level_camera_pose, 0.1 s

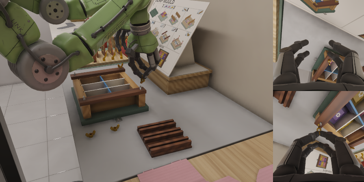R 30 270 674, 12 96 24, -89 0 45, 0, tips 18 -3 146, 18 9 146, -18 4 145, -18 -6 145. L -43 271 963, 0 100 0, 70 0 -71, 54, tips 19 35 146, 18 -35 146, -18 -35 147, -18 35 146. Base. Camera 407, 0 45 89, 100 1 0
R507567419512596524411500545000t500500500i500500500m500500500r500500500 L489568491500600500570500429054t500500500i500500500m500500500r500500500 B500500500

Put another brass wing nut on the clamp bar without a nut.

R506570420510598518411501545000t500521487i500468480m500471482r500528482 L489568491500600500570500429055m500499500
